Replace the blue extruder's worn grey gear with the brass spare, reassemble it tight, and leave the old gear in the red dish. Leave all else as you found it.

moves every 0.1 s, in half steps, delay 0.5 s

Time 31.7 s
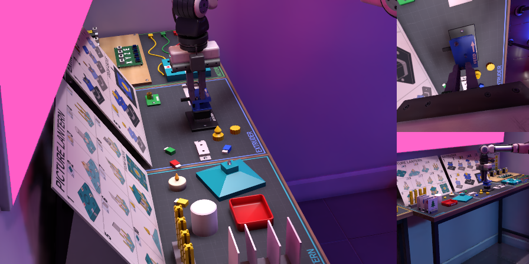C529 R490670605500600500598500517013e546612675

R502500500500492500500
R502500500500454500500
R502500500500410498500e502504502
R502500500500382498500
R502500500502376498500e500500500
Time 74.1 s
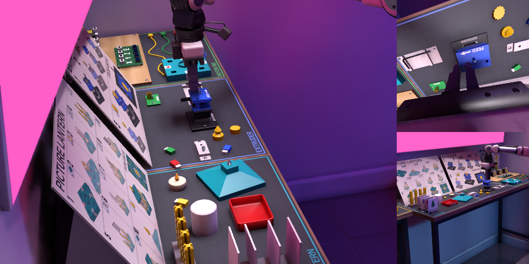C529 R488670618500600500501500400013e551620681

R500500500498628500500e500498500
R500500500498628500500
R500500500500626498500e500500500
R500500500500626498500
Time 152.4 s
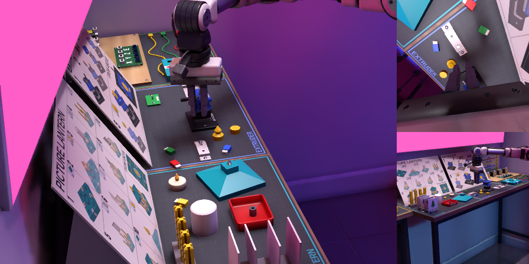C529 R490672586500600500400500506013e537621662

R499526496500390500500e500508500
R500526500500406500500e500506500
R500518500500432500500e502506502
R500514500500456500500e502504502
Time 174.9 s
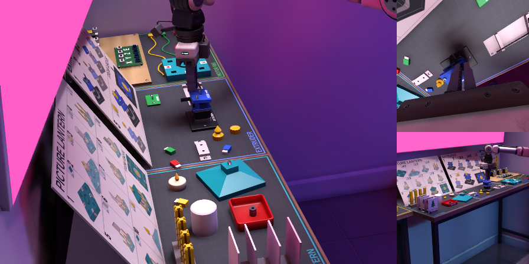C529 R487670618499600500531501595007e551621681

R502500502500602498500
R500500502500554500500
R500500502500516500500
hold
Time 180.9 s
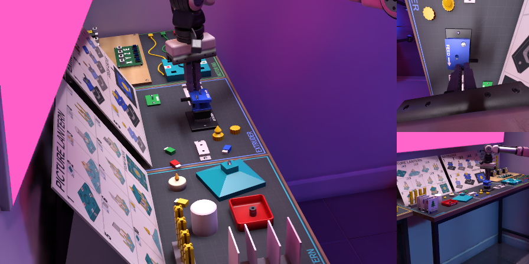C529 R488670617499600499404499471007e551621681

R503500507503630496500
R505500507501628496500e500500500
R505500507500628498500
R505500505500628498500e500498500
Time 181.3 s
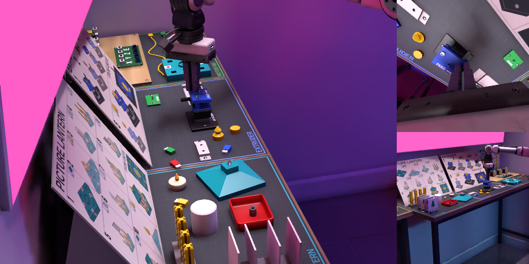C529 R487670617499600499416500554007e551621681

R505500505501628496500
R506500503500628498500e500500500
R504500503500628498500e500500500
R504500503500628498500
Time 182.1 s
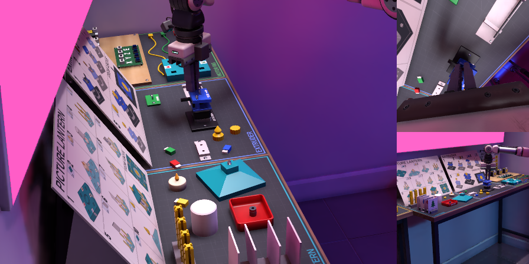C529 R487670618499600500569501573007e551621680

R500500500
hold
R500500500500500500500
R500500500500500500510
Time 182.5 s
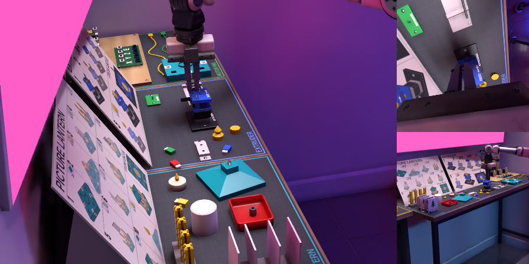C529 R488670618500600500600500495007e551622681

R500500500500500500506
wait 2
R500500500500492500500e502492502
R500500500500452500500e502492502
R500500500500406500500
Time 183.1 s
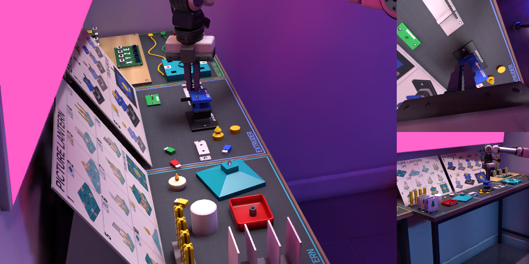C529 R488670618500600500598500481007e551622680

R500500500500380500500e500498500
R500500500500374500500
R500500500502374500500e500496500
R500500500502374500500
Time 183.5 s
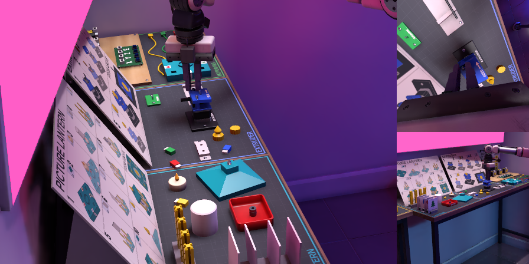C529 R488670618500600500598500482013e551622680

R500500500500374500500e500496500
R500500500500372500500
R500500500500372500500e502492502
R502500500502374500500
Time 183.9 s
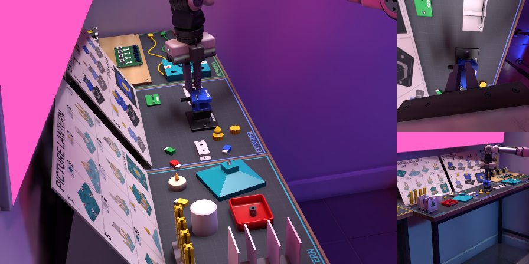C529 R488670618500600500585500552013e551621681

R500500500502374500500
R500500500500374500500e500498500
R500500500500372500500
R500500500500374500500e500496500
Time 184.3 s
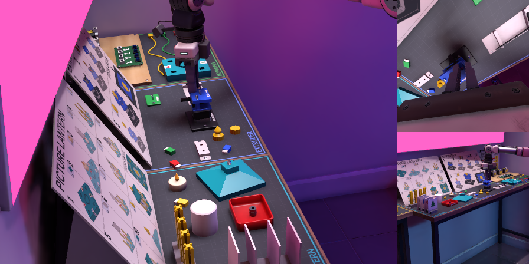C529 R488670618500600500515500599013e551621681

R500500500500374500500
R500500500500374500500e500498500
R500500500502372500500
R500500500502372500500e502494502
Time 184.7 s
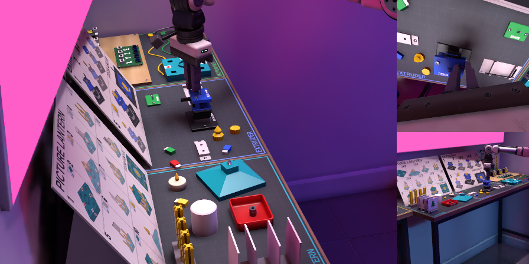C529 R488671618500600500434500575013e551621681

R500500500500374500500
R500500500500374500500e500496500
R500500500500374500500
R502500500500372500500e500496500
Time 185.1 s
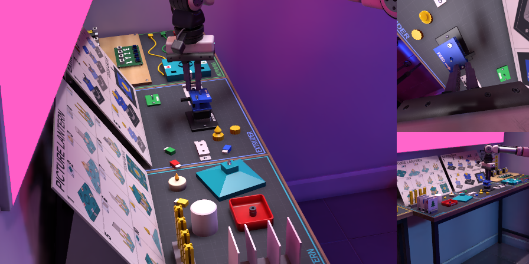C529 R488670618500600499400500498013e551621681

R502502500500374500500
R500500500500382500500e500496500
R500500500500422500500
R500500500500466500500
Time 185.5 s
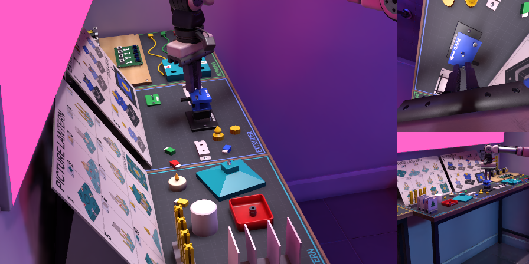C529 R488670618500600500437500422013e551620681

hold
hold
hold
R500500500500500500487
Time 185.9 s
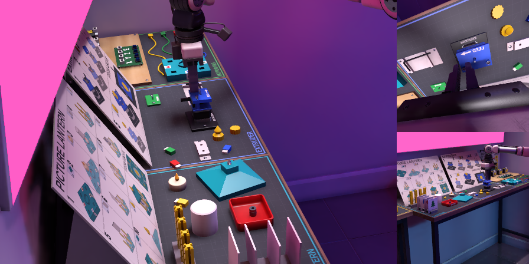C529 R488670618500600500518500402013e551620681

hold
hold
hold
hold
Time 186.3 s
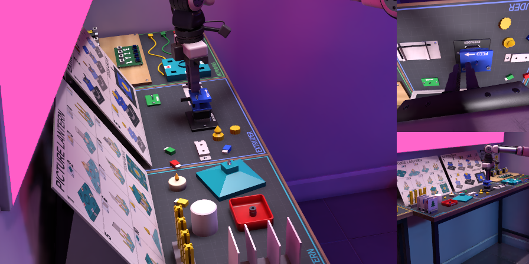C529 R488671618500600500532500405013e551620681

hold
R500500502500504502500
R500500502500540500500
R500500502500586500500e500500500
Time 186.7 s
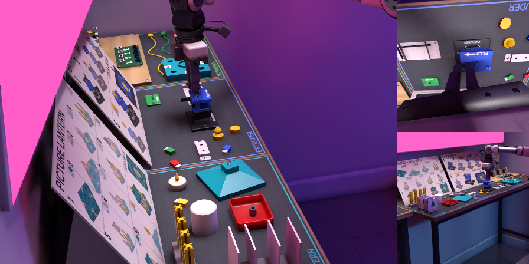C529 R488671618500600500533500405010e551620681

R497500504500618500500
R497500504502626500500e502494502
R497500504502628500500
R499500506502628500500e500498500
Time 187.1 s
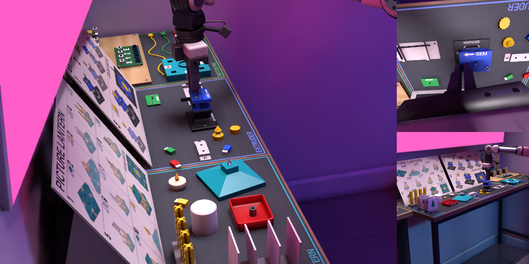C529 R488671618500600499530499405007e551620681

R499500506500630500500
R499500506500630500500e500498500
R499500508500630498500
R501500508502628498500e500496500
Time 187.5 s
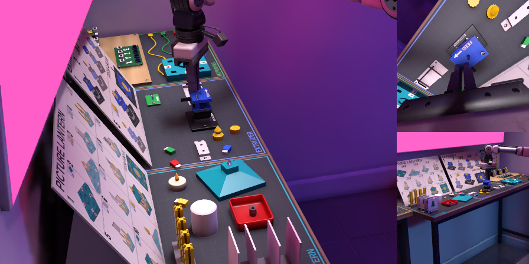C529 R488671617500600499455499411007e551620681

R501500508502628498500e500496500
R501500508502628498500e500496500
R503500509500628498500e500500500
R503500507500628498500e502496502
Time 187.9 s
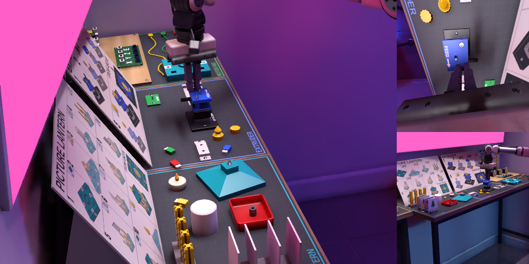C529 R488671617499600499403499477007e551621681

R503500507500630498500
R505500507501630496500
R505500507501628496500e500498500
R505500505500628498500
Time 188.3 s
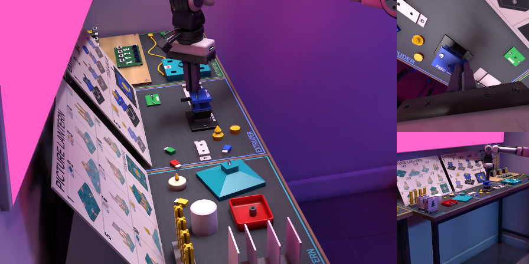C529 R487671617499600499420500560007e551621680

R505500505500628498500
R504500503500628498500e500500500
R504500503500628498500
R504500503500624498500e500498500
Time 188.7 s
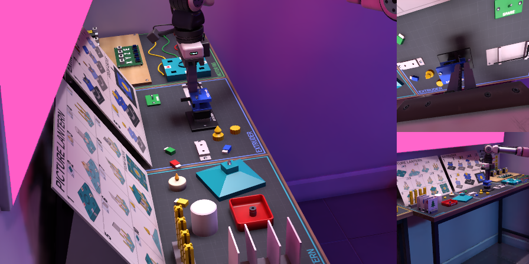C529 R487671617499600499495501600007e551621681

R504500503498588498500
R502500502500542500500
R502500500500512500500
hold
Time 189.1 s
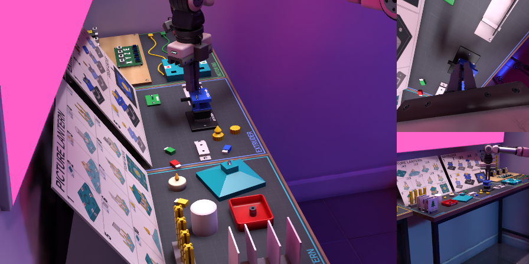C529 R487671618499600500573501568007e551621681

hold
R502500500500500500510
R502500500500500498506
hold
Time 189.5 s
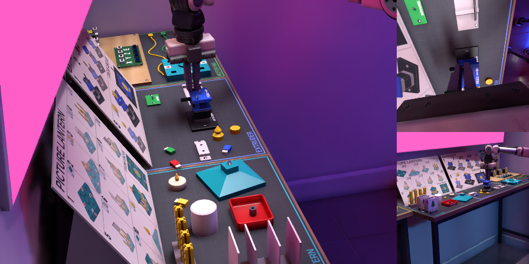C529 R487671618499600500597501525007e551622681

hold
R500494500500496500500
R500482500500488500500
R500474500500468500500
R500478500500436500500e502486502
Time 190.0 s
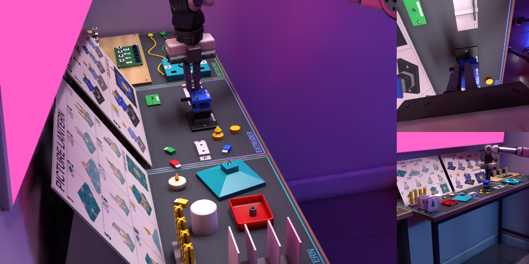C529 R488671618500600500597500524016e551622680

R500486500500406500500e500486500
R501492496500390500500e500494500
R501494492500386500500e495498495
R502500486500384500500e495500495
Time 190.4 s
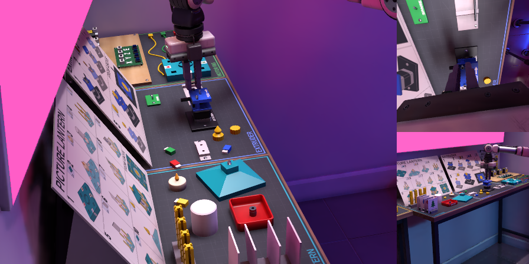C529 R488668618500600500595500530013e551621680

R502500486500382500500e493500493
R502500486500382500500e495498495
R502500486500384500500e495500495
R502500486500384500500e493500493
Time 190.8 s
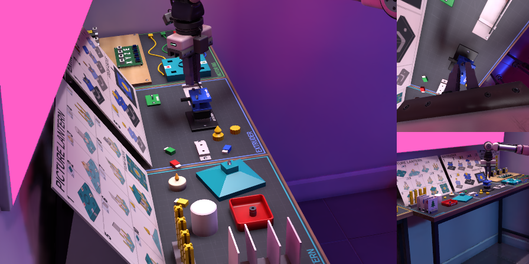C529 R488666618500600500559500581013e551619680

R502500486500382500500e493500493
R502500486500382502500e495500493
R502502486500384502500e495502495
R502500486500384500500e491504490
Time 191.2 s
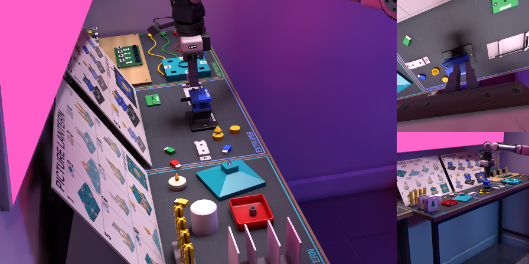C529 R488666615500600500482500598013e550619679

R502500486502384500500e491502490
R502498486500382500500e491500490
R504502487500382500500e495498495
R502502486500384500500e495500495
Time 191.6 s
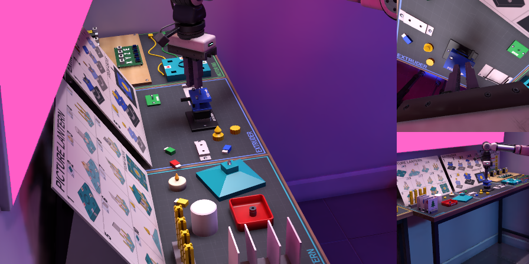C529 R489666612500600500416500555013e549619678

R502500486500384502500e495502493
R502498486500384500500e495500495
R502502488500382500500e495500493
R502506490500384500500e495502495
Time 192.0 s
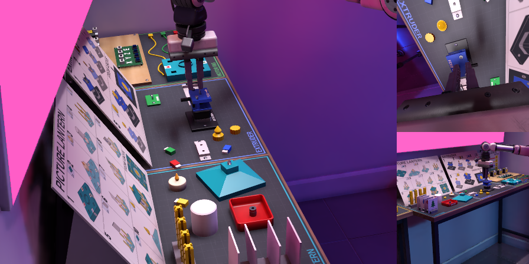C529 R489666609500600500403500478013e547619677

R501508494500390500500
R500510498500406500500
R500508500500426502500e500504498
R500512500500454502500e499502504
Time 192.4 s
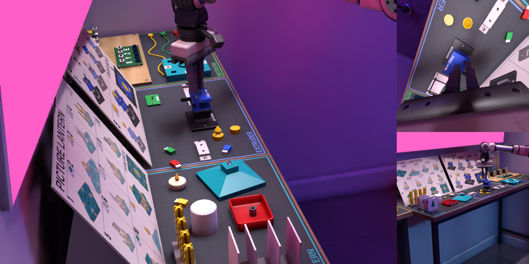C529 R490666607500600500448500414013e546619675

R500512500500476500500
R500516502
R500506500500498500500
R502506500
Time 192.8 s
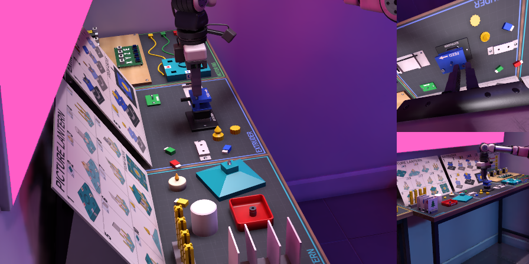C529 R490667606500600500516500401013e545620675

R500502500
hold
hold
R500500500500500500487
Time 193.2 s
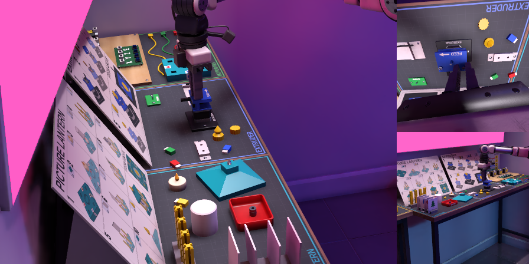C529 R490670606500600500532500405013e546621675

R500500500
hold
hold
R500500502500504500500
R500500502500540500500
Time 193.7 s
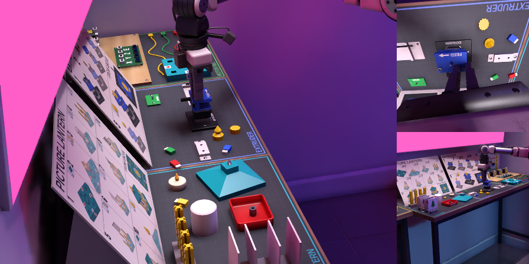C529 R490670606500600500532500405013e546622675

R500500502500586500500e498500498
R500500502500616500500
R500500502500626500500e498498498
R500500502500628500500
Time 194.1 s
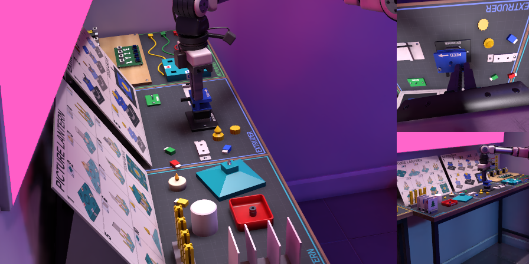C529 R490670605500600500532500405007e546622675

R499500504500628498500e500498500
R499500504500628498500
R499500504500630498500
R499500504502630498500e500502500
